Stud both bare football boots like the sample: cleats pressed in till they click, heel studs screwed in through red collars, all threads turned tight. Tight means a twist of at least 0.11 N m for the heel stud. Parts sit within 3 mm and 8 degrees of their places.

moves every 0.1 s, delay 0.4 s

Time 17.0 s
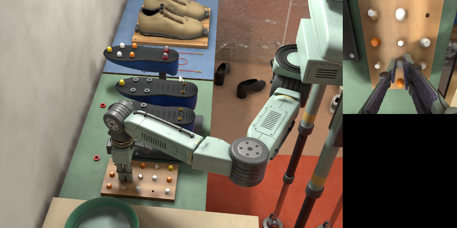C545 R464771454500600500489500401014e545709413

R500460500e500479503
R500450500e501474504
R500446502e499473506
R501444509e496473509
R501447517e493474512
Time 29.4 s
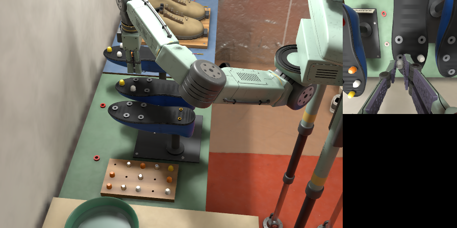C545 R469723525500600500489500401014e518678451

R500510500
R500508500
R500508500
R500509500
R500513500
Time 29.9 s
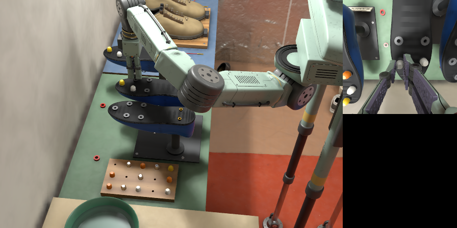C545 R469729525500600500489500401014e517682450

R500517500
R499517500
hold
hold
R500507500e501499500
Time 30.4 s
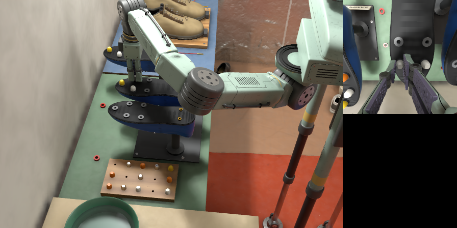C545 R469731525499600500489500401014e517683449

R500499500e502495501
R500497500
hold
hold
R500497500500500500513
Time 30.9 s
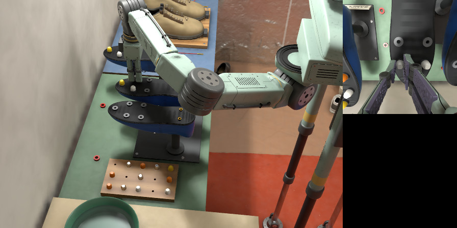C545 R469731525499600500489500401014e517683449

hold
hold
hold
hold
hold
